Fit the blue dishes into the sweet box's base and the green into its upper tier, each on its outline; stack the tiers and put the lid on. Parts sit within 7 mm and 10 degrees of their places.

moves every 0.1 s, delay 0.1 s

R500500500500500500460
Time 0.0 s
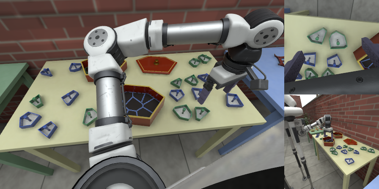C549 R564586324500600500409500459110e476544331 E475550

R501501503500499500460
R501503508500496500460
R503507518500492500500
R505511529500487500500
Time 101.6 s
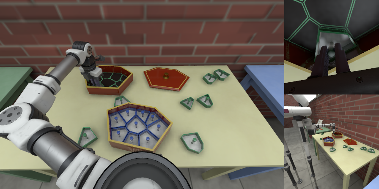C549 R434632381500600500591500458014e420576292 E500550

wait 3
R500500500500500500514
R500501500
hold
R500498500
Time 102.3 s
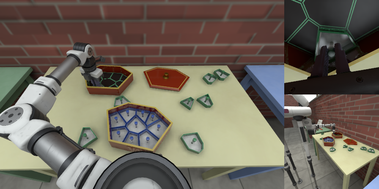C549 R434633381500600500591500458014e420576293 E500550

R500488500
R500477499500501500500
R500470493500502500500
R501471485500504499500
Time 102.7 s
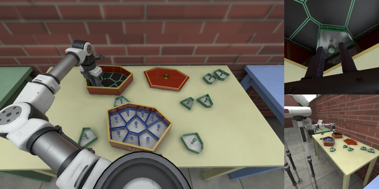C549 R434627381500600500590500457028e420573292 E500550

R501482470500507499500
R502492457500511500500
R502499447500513500500
R502500444500514500500e484505448
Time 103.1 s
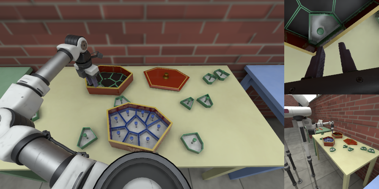C549 R435621368500600500585500447028e414571278 E500550

R502501442499515499500e487506447
R503501442499515500500
R503500441499515500500
R503500441500515500500
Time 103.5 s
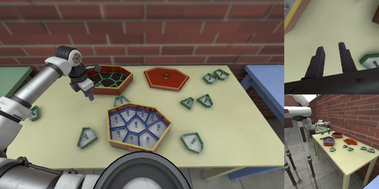C549 R435621345499600500572501431028e410572256 E500550

R502500442500515499500e500507443
R503501443499514499500e504508445
R503507445499514499500
R502514449499513500500
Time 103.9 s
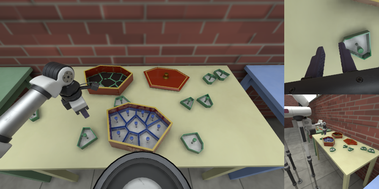C549 R436621322500600500557500418028e411575234 E500550

R502518462500510500500
R501517476500506500500
R501511488
hold
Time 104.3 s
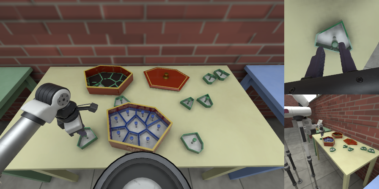C549 R437627308500600501547501412028e414579221 E500550

hold
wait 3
R499501500
hold
hold
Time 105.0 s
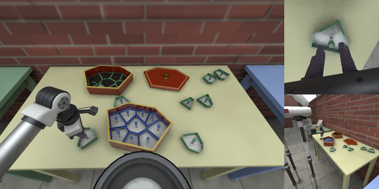C549 R437628307500600500547500412028e414579221 E500550

hold
R500502501
R500505501
R499513500
R499518500
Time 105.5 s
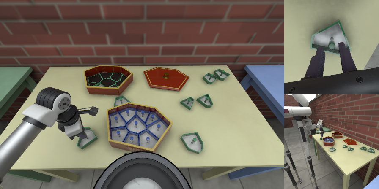C549 R437630308500600500547500412028e414580221 E500550

R499517500
R500512500500500500472
R500507499
R500504500
